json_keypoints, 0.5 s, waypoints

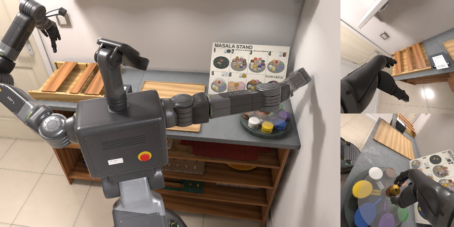R 234 -712 110, 1 0 -100, 66 75 1, 37, tips 14 21 124, 24 73 125, 6 73 125, -10 40 66, -21 39 60. L 493 242 465, 0 0 -100, -100 2 0, 96, tips 15 12 123, 21 -106 124, 4 -106 125, -13 -107 122, -28 -104 102. Base. Camera -759 -55 1053, 74 -12 -66, -20 -98 -5
{"right": {"points": [233.1, -712.1, 229.7, 215.2, -733.0, 109.5, 252.7, -690.1, 110.0], "thumb": [14.4, 20.9, 124.2], "index": [23.8, 72.6, 125.2], "middle": [5.9, 73.0, 124.9], "ring": [-9.8, 40.1, 65.9], "little": [-21.5, 39.1, 59.6]}, "left": {"points": [492.8, 242.3, 585.5, 435.4, 243.3, 465.2, 551.4, 241.0, 465.7], "thumb": [15.1, 12.0, 123.1], "index": [21.1, -105.7, 124.2], "middle": [4.0, -106.2, 125.3], "ring": [-12.5, -106.9, 121.5], "little": [-28.1, -104.4, 102.2]}, "base": [0.0, 0.0, 0.000]}

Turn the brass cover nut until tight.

{"right": {"points": [233.4, -712.4, 229.3, 219.1, -728.5, 109.2, 248.3, -695.3, 109.4], "thumb": [15.0, 28.0, 124.2], "index": [23.8, 65.6, 125.2], "middle": [5.9, 66.1, 124.9], "ring": [-9.9, 40.6, 65.5], "little": [-21.3, 39.1, 59.6]}, "left": {"points": [492.9, 242.0, 585.5, 435.4, 243.0, 465.3, 551.4, 240.7, 465.8]}, "base": [0.1, -0.1, 0.000]}
